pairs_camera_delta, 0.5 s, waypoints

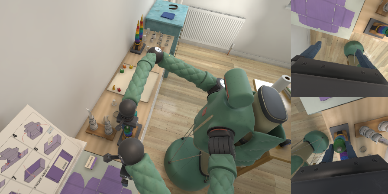R -107 185 983, -9 63 77, -95 -28 11, 36. L -68 311 715, -10 63 77, 23 -74 63, 110. Base. Camera 1102, 10 -63 -77

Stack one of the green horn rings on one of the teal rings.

R: position x=+0 y=+4 z=+7 rotation rx=+0.0 ry=-0.1 rz=+0.1 grip=-10 | L: position x=+0 y=+0 z=+0 | base forward=+0 left=+0 turn_left=+0.0
